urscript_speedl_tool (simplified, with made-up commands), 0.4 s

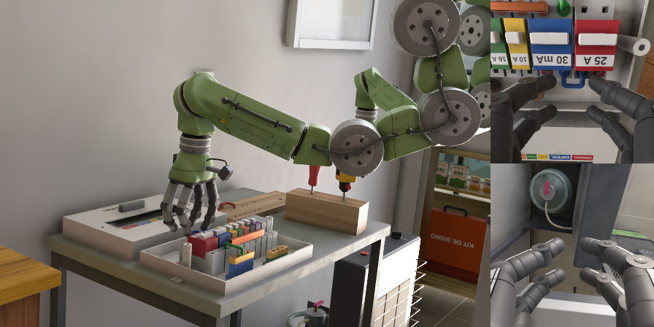R 362 392 1862, 0 100 0, 90 0 -44, 14, tips 19 -15 146, 18 15 147, -18 15 147, -18 -16 147. L -79 396 1245, -1 100 2, -60 1 -80, 32, tips 18 24 146, 18 -24 146, -18 -24 146, -18 24 146. Base. Camera 1313, 2 21 98, 100 -8 0

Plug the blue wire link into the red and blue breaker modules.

right: speedl(in_tool([0.000, 0.000, 0.000, 0.00, 0.00, 0.00]), a=5)
right: rq_move(226)
right: set_thumb([0.000, 0.000, 0.000])
right: set_index([0.000, 0.000, 0.000])
right: set_middle([0.000, 0.000, 0.000])
right: set_ring([0.000, 0.000, 0.000])
left: speedl(in_tool([0.000, 0.000, -0.011, 0.00, 0.00, 0.00]), a=5)
left: rq_move(201)
left: set_thumb([0.000, -0.009, 0.000])
left: set_index([0.000, 0.009, 0.000])
left: set_middle([0.000, 0.008, 0.000])
left: set_ring([0.000, -0.008, 0.000])
set_base([0.000, 0.000, 0.000])
